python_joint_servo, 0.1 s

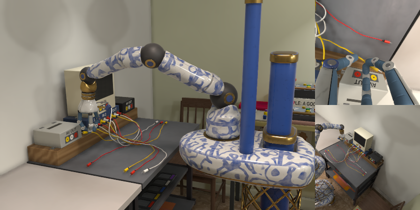R joints -38 55 -44 71 39 64 -85, 634 145 133, 7 2 -100, 23 97 3, 15, tips 0 -34 147, 6 -1 143, -7 -1 143. Torso joints 542. Base. Camera -211 1329 608, 38 -89 -25, -92 -39 -2
arm.servo_j([-0.661, 0.952, -0.769, 1.246, 0.685, 1.122, -1.481])
arm.gripper.move(0.015)
arm.move_thumb(0.000, -0.034, 0.147)
arm.move_index(0.006, -0.001, 0.143)
arm.move_middle(-0.007, -0.001, 0.143)
torso.move(0.542)
base.move(0.000, 0.000, 0.000)

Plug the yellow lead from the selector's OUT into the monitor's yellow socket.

arm.servo_j([-0.682, 0.874, -0.806, 1.347, 0.702, 1.090, -1.397])
arm.gripper.move(0.013)
arm.move_index(-0.005, -0.002, 0.137)
arm.move_middle(0.004, -0.002, 0.137)
